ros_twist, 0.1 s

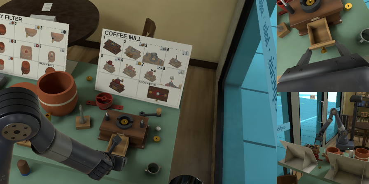R 270 -378 49, 59 -21 -78, -33 -95 1, 83. Base. Camera -310 -381 995, 70 -9 -71, -9 -100 4

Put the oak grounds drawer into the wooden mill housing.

twist: {linear: {x: 0.024, y: -0.004, z: 0.006}, angular: {x: 0.00, y: 0.00, z: 0.00}}
gripper: {position: 0.072}
cmd_vel: {linear: {x: 0.000, y: 0.000}, angular: {z: 0.00}}
